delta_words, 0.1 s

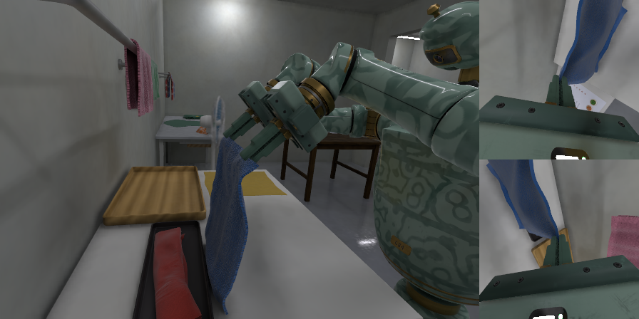R -15 97 567, -72 68 -16, -66 -74 -15, 3. L 23 101 401, -71 68 -17, 67 73 15, 3. Base. Camera 386, 1 26 97, 100 -6 0

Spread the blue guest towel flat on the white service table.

R right 14 down 7 away 4 tipright 2 open 2 L right 14 down 7 away 4 tipright 2 open 2 B500500500
